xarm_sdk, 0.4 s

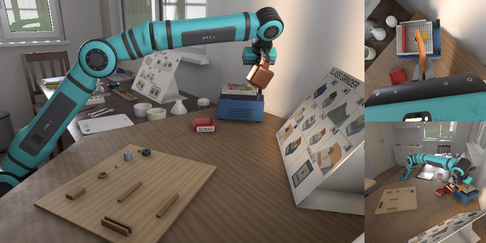R 929 360 204, -10 52 -85, 98 18 -1, 4. Base. Camera 884 -707 414, -21 91 -36, 98 22 0
arm.set_servo_cartesian([929.3, 360.3, 204.0, -179.6, -31.6, 100.3])
arm.set_gripper_position(27)
base.move(0.0, 0.0, 0.0)

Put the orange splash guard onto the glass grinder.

arm.set_servo_cartesian([966.9, 450.1, 182.8, -180.0, -32.0, 91.3])
arm.set_gripper_position(0)
base.move(0.1, -0.1, 0.0)
